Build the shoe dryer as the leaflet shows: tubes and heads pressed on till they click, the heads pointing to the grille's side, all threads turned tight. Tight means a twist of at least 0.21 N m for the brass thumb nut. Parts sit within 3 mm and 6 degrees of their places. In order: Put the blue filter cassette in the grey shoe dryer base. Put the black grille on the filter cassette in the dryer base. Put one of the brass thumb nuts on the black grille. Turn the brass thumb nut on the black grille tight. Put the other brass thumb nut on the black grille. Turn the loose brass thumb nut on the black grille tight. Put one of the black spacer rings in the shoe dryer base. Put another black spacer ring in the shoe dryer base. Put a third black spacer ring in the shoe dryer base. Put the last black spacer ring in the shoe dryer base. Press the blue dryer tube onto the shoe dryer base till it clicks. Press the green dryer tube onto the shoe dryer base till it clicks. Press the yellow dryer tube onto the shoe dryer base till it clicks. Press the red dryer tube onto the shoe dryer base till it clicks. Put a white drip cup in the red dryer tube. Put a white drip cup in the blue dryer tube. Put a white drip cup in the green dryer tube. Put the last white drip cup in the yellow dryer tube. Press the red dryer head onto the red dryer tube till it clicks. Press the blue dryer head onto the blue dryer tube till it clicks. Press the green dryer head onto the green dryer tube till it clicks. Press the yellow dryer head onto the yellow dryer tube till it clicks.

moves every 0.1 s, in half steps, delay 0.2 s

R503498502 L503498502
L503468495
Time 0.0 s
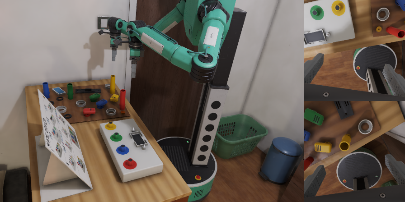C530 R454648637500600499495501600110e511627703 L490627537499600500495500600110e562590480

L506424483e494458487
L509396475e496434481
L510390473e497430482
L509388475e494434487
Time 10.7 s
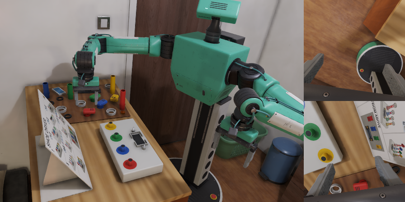C530 R438656501500600500403500477074e437613591 L583644412500600499430500571110e670620418

R444518593500486500500e509496584
R446518594500488500500
R445520595501488498500
R444518593501486498500
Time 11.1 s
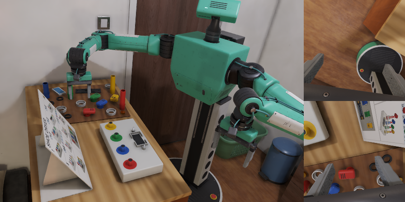C530 R425660521500600500405500468074e438613611 L583644412500600499430500571110e670620418

R444518593500486500500
R444518593500486500500
R444516593500488500500
R444518593500488500500
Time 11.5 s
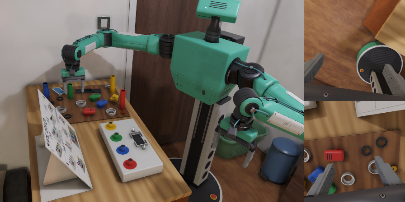C530 R413665542500600500409500458074e442614628 L583644412500600499430501571110e670620418

R445518591500486500500e521492546
R444518593500486500500e519490541
R444516593500488500500e518494535
R444518593500488500500e519496533
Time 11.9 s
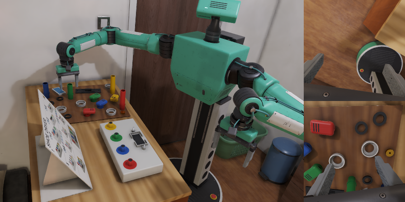C530 R402668559500600500413500450074e447613640 L583643412500600499430501571110e670620418

R445518591500486500500
R445518591500486500500
R445516591499488502500
R445516591499488502500
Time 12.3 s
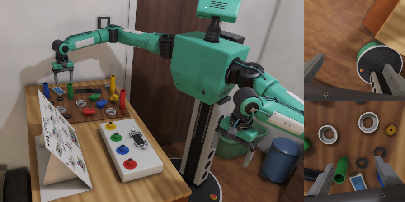C530 R387673582501600500419501441074e452611648 L583643412500600499430501571110e670620418

R444518593500486500500
R448520587500486500500
R453524579502488501500
R465538560502492501500
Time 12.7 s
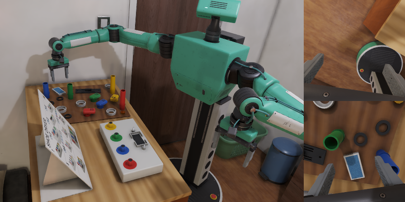C530 R375677603501600500426500433074e454612651 L583643412500600499430501571110e670620418

R477558540500494500500
R489564521
R496558510
R501534503
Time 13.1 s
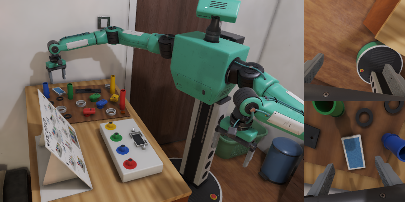C530 R368688615501600500430501429074e452614649 L583643412500600499430501571110e670620418

R502510501
hold
hold
hold
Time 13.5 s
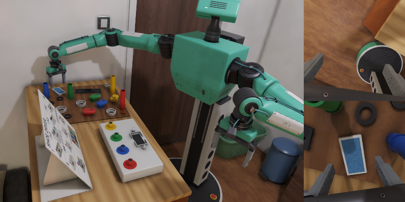C530 R367694615501600500430500429074e451617647 L583643412500600499430501571110e670620418

hold
R503498499
R505496496
hold
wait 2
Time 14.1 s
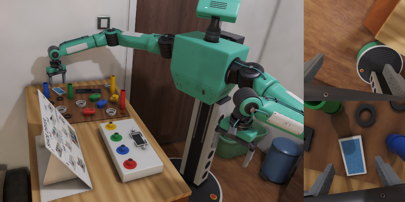C530 R367694615501600500430500429074e451617647 L583643412500600499430501571110e670620418

R499530506e494504487
R498560511
R499558509
R501544506
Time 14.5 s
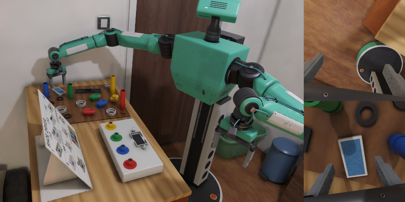C530 R367699615500600500430500429074e451617646 L583644412500600499430501571110e670620418

R502524501
R504508498
hold
hold
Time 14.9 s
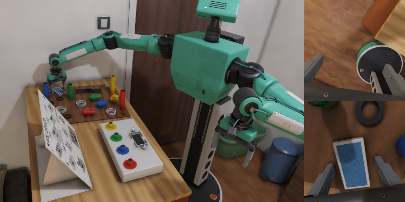C530 R366707616501600500430501429074e450620643 L583643412500600499430501571110e670620418

R503498502499500502471
hold
R502496501500500500500
hold
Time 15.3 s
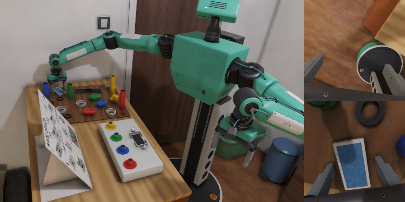C530 R367708616500600500430500429063e450620644 L583644412500600499430501571110e670620418

hold
hold
R502498501500500500495
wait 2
R508468495
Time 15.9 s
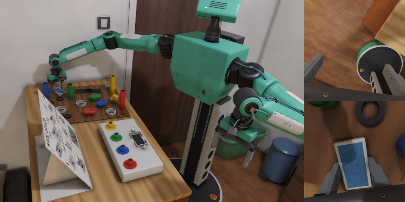C530 R367707616500600500430500429049e450620644 L583643412500600499430501571110e670620418

R514436490
R521412485502502501500
R526402481
R528402478500502500500
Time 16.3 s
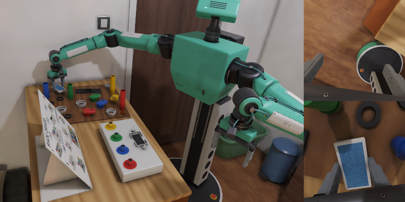C530 R368699615500600500430500429049e451618646 L583643412500600499430501571110e670620418

R529410473
R537440467500502500500
R550470458500504500500
R566490444500506500500
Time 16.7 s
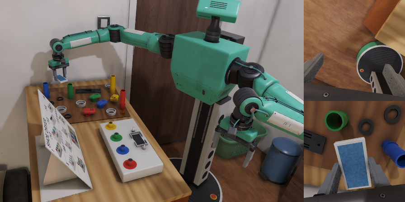C530 R374679609499600500429500430049e455612653 L583644412500600499430501571110e670620418

R576496435500506500500
R582498429498506499500
R582500429498506499500
R582500429500506500500
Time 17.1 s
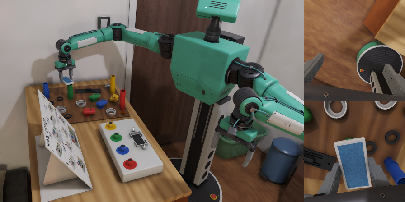C530 R389677596499600501426500433049e458610657 L583643412500600499430501571110e670620418

R581500428500506500500
R580502430500506500500
R581504431498506499500e482504479
R581504431498506499500e481502474
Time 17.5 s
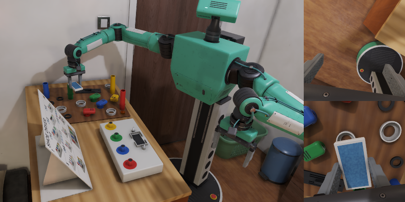C530 R406678580499600500423500437049e458611657 L583644412500600499430501571110e670620418

R580502430500506500500
R580502430500506500500
R580504430500506500500
R580502430500506500500
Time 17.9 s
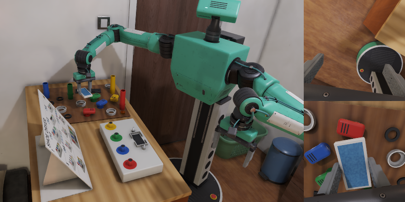C530 R421679566499600500420500440049e454612652 L583643412500600499430501571110e670620418

R581502431498506499500
R579502431498506499500
R579504431500506500500e468514430
R580504430500506500500e469518422
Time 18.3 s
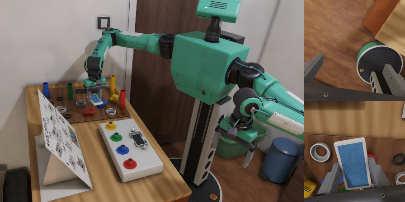C530 R441680548500600500417500444049e448616642 L583644412500600499430501571110e670620418

R580502430500506500500e472524416
R579504431500506500500e475524411
R579502431500506500500
R579502431498506499500
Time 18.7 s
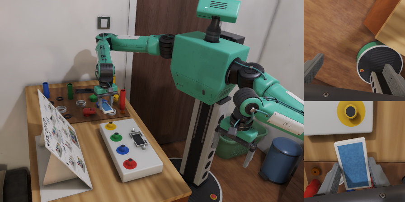C530 R458681532500600501414500448049e442620626 L583644412500600499430501571110e670620418

R580504430497506501500
R580504430499506502500
R580502430500506500500e501520390
R579502431498506499500e510518390
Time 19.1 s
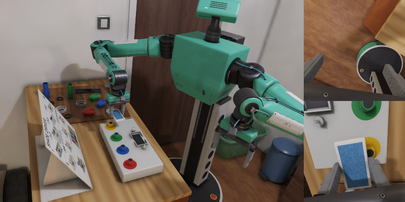C530 R473682518500600500412500452049e439625604 L583644412500600499430501571110e670620418

R577502433498506499500e516520395
R575506434500506500500e521518395
R569508439500506500500
R550518458
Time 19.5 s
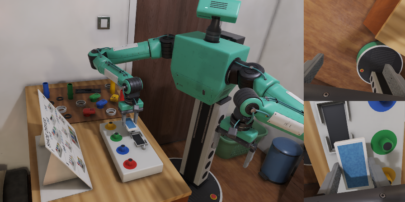C530 R493683501500600501410500457049e440630580 L583644412500600499430501571110e670620418

R532528475497502501500
R513520491
hold
hold
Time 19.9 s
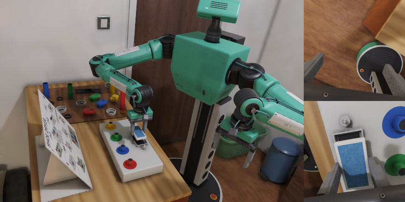C530 R503688492499600500409500459049e445634565 L583644412500600499430500571110e670620418

R501498503
hold
hold
R500500504
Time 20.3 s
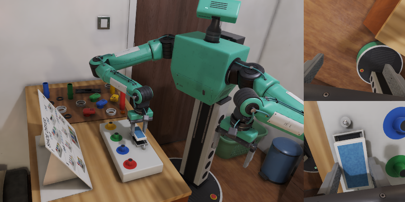C530 R502688492499600500409500459049e445635565 L583644412500600499430500571110e670620418

R499500506
hold
hold
hold
R504500498
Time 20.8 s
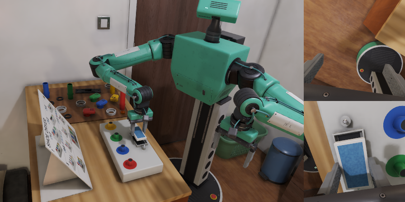C530 R502688492499600500409500459049e445635565 L583644412500600499430500571110e670620418

R509504494500502500500
R508512495
R503516499
R502516501
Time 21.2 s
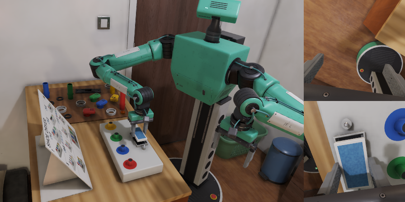C530 R503689491499600500408500460049e446635564 L583644412500600499430500571110e670620418

R501514503
R501512503
R501512503
hold
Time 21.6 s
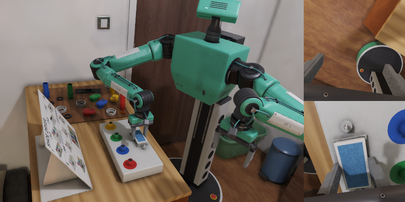C530 R504693491499600500408500460049e447637564 L583644412500600499430500571110e670620418

hold
hold
R501500503
R501504503
R501508503
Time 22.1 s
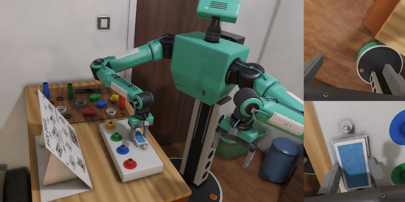C530 R504694491499600500408500460049e447638564 L583644412500600499430500571110e670620418

R501508503
R501504503
hold
R499502502500500500500
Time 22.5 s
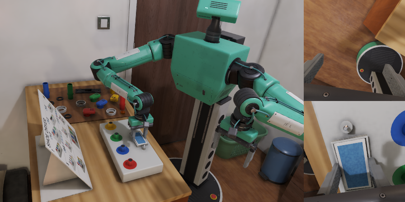C530 R504696491500600500409500460049e447639564 L583644412500600499430500571110e670620418

hold
R501502503500500500511
hold
hold
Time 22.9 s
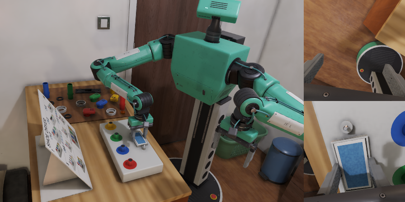C530 R504696491500600500409500459049e447639564 L583644412500600499430500571110e670620418

hold
hold
hold
R496472507500502500500
R490450515500506500500
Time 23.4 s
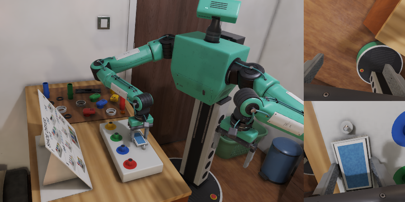C530 R504696491500600500409500459060e447639564 L583644412500600499430500571110e670620418

R478450536500512500500
R463464559500520500495
R449474577500526500500
R443484587500530500495e477482604
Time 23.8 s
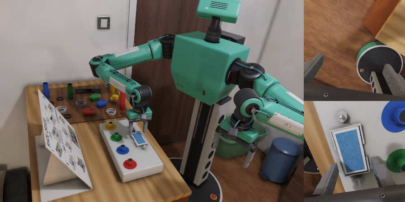C530 R500688496500600500406500466060e445636568 L583644412500600499430500571110e670620418

R444494590500532500500e483480610
R444500590502532501495
R442502589502532501500
R441502590500534500495
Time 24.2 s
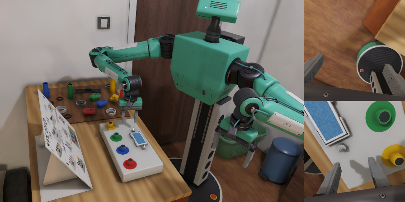C530 R488685514500600500401500488045e440632590 L583644412500600499430500571110e670620418

R441500590500534500500
R443502591500532500496
R444502590500532500500
R444502590503532499500
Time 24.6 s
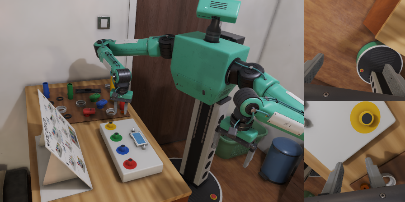C530 R475686534500600500401500513036e441628617 L583644412500600499430500571110e670620418

R443502587503532499500
R441502586500532500500
R442502589500532500500
R444502590500532500500
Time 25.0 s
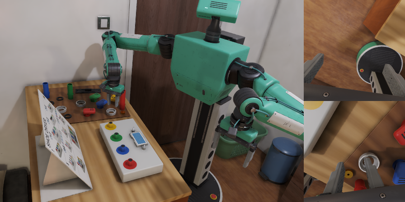C530 R462686553500600500407500537036e449620642 L583644412500600499430500571110e670620418

R444502590502532501500
R443502587502532501500
R444502585500532500500
R443502587500532500500
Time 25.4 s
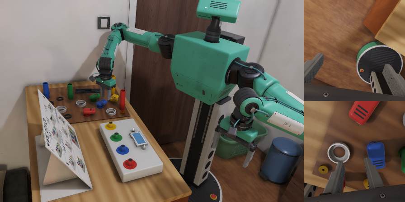C530 R449687573500600500419500559036e460611660 L583644412500600499430501571110e670620418

R442504589502532501500e541474540
R444504590502532501500
R443504587499532502500
R446506586500532500500
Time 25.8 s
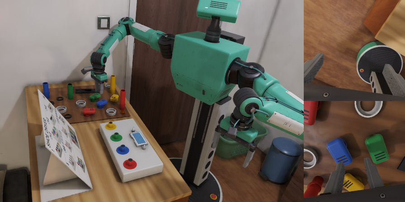C530 R436688592501600500436500577036e471603671 L583643412500600499430501571110e670620418

R444508585502532501500
R443508587502532501500
R444508585500532500500
R448510579500530500500e507500504
